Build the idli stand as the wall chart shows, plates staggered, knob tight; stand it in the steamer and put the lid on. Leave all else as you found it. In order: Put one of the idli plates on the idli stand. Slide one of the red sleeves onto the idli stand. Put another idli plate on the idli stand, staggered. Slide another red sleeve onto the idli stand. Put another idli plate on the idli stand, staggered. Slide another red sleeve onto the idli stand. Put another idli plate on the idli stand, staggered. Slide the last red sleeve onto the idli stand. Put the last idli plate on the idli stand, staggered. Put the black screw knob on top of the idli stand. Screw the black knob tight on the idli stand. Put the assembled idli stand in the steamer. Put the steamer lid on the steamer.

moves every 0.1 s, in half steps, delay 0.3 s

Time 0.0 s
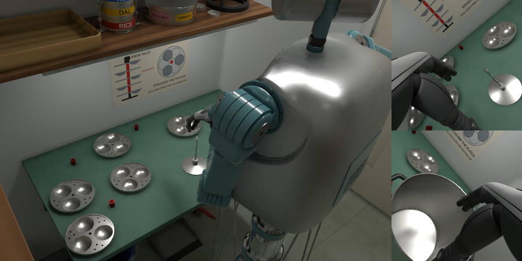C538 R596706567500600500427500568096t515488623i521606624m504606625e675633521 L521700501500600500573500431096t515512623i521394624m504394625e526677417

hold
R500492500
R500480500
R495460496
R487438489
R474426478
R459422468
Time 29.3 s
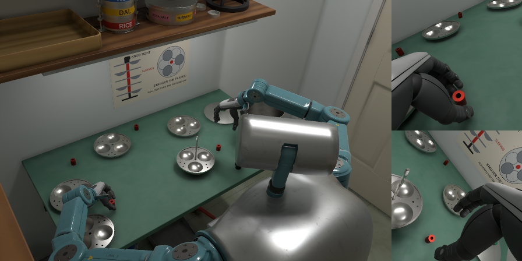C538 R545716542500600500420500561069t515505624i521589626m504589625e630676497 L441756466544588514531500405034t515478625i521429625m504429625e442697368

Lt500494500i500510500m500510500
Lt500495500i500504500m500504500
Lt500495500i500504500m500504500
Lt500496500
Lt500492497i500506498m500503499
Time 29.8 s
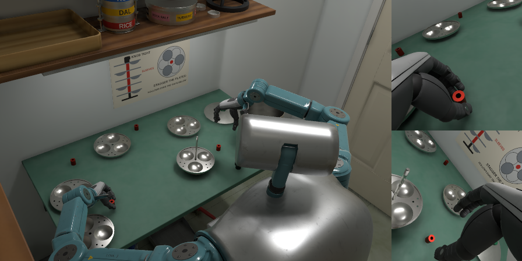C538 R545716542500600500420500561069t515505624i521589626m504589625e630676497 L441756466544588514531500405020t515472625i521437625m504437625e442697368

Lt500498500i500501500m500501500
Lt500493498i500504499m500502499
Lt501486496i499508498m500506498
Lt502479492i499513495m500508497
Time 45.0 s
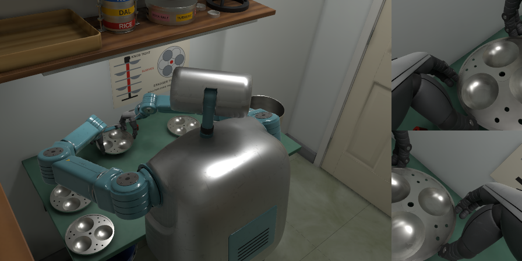C538 R445747561489599490430500572052t511516624i520583626m504583625e543693542 L417747535512599509563500422072t514497624i521410626m504411625e410685441

R587436475497504499500t504494500i501503500m500503500 L592434491499508498500t502482500i500510500m500506500
R587436475498504501500t504494500i501503500 L591436489t504486500i500509500m500504500e511464524
R587436475500506500500m500502500 L592436488502506499500t505491500i500508500m500503500
R587436475499506498500t504497500i502502500 L593436490502508499500t504496500i501504500m501500500
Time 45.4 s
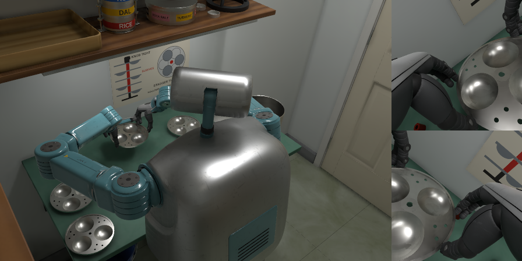C538 R464734556488599490434500575057t511513624i520584626m504586625e562688548 L434734533512599509559500419068t512494624i520411626m504413625e410679443

R587436475497504499500t504498501e578460499 L592436488499508498500t504498500i501502500m500499500
R585438476497504499500t504498501m500501500 L591436489499508498500t504499500i501501500m500498500
R581442476497504499500t504503500i501495500m500497500 L585440491499508498500t504500500
R563454482498504501500t504508500i501491500m500492500 L567454492t505500500i501500500
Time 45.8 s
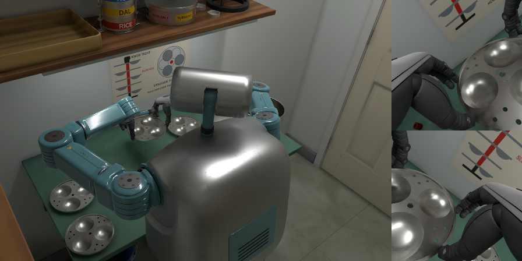C538 R483721552488599491438499578065t511508624i520587625m504588625e579681549 L453721530512599509555501417061t511491624i520413626m504416625e414672449

R543468487 L545468495500504500500t505500500m500499500
R520484491499502498500 L524484498t505500501
L512492500m500499500
R498498497i500494500 Lt505499501
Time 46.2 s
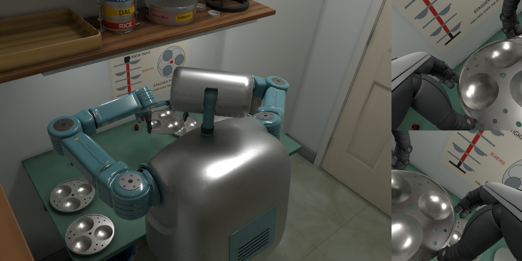C538 R499710549487599491440499580064t511506624i521587625m504583625e592676546 L468710528513599508552500414064t510493624i520413625m504415625e419667455

hold
Lt505499500i500499500 B499500500
B493498500
B482496500
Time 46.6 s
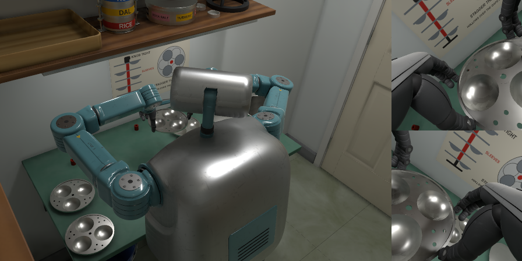C538 R500709548488599491441500580061t510507624i521586625m504580625e592676546 L470709527513599507551500414067t510495624i521412625m504414625e420667455

B470493500
B459490500
B451487500
B445486500
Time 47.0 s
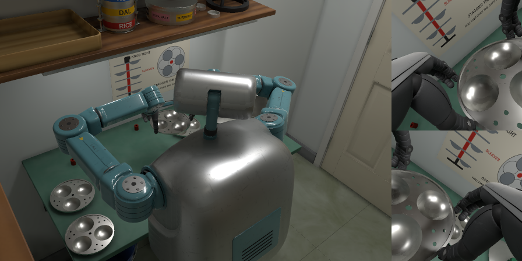C538 R506709544488599491441500580060t510507624i521585625m504580625e598676541 L475709523513599507551499414068t510496624i521411625m504414625e426667450

Rt505497500i501504500m500509500 B441486500
B440486500
B442486500
Rt505506501i500493500m500493500 B448487500
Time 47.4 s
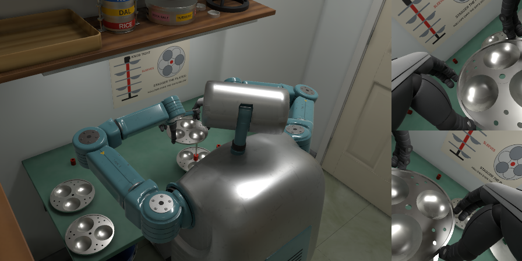C538 R526709528488599491441500581059t510508624i520585625m504582625e617676526 L495709508513599507551500414069t510496624i520411625m504414625e445667435

Rt504499501i500501500m500501500 Lt504499501m500497500 B455488500
Lt501501500 B464491500
B475494500
B487497500
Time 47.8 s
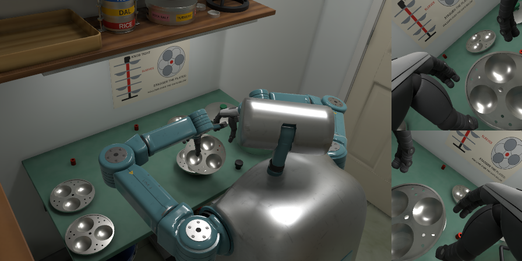C538 R545708512487599491441500580060t515509624i521584625m504584625e636676511 L515708492513599508551500414067t515494624i521411625m504413625e465667420

hold
hold
hold
hold
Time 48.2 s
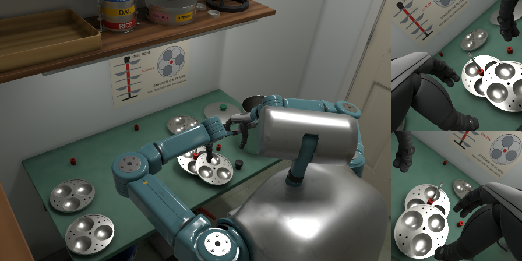C538 R550708508487599491441500580069t515505625i521589625m504589625e642676506 L521708488513599508551500414070t515495624i521411625m504411625e470667415

hold
hold
hold
R497506499500494500500 L488508491500498500500
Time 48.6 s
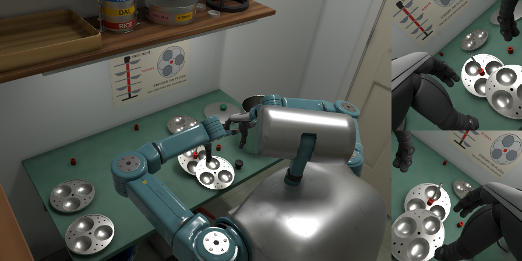C538 R550708508487599491441500580069t515505625i521589625m504589625e642676506 L520708488513599508551500414070t515496624i521411625m504411625e470667416

R496512498502488499500 L471518482500496500500
R494524497503480498500 L449532467500494500500
R489532497504472500500 L433542456500490500500
R488534495504468500500 L425546451500488500500
R488536495505466497500 L424548449500488500500e455522429
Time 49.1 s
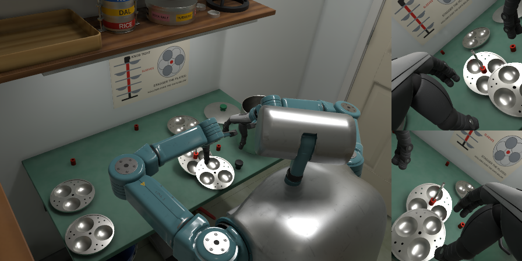C538 R550710508489599491436500577069t515505625i521589625m504589625e643677506 L516711485513599508553500415070t515496624i521411625m504411625e465669411

R488538495505464497500 L422550448500490500500e460518426
R487538494504464500500 L422550448498490501500
R488538495504466500500 L422550448498488501500
R488538495503466498500 L422548448500488500500
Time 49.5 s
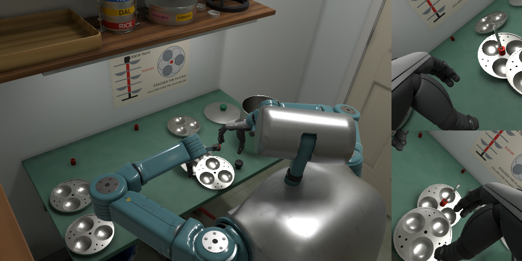C538 R547718507492599492419499558069t515505625i521589625m504589625e643679505 L500721475512599510560500420070t515496624i521411625m504411625e455675395

R487536494503466498500 L424548449500490500500
R487536494506466499500 L429546453500490500500e484510428
R488538495506464499500 L445536465500492500500
R488538495503464498500 L463522475500494500500
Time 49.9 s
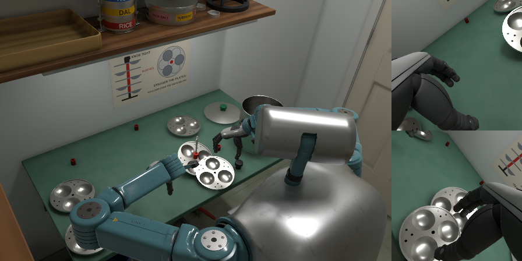C538 R545726506495600493406498535069t515505625i521589625m504589625e642683505 L483732463512599510566500425070t515496624i521411625m504411625e450680378

R488538495503466498500 L481510488
R488538495506466499500
R488536495506466499500
R490532494503468498500e477506504
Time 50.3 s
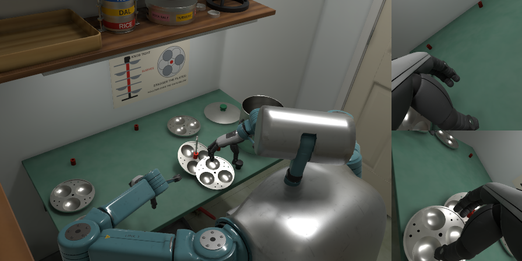C538 R542734505498600496400499509069t515505625i521589625m504589625e639686506 L472738456511599511570500428070t515496624i521411625m504411625e448681369

R491526496503476498500
R495516499503484501500
R498508497
R500502500500498500500
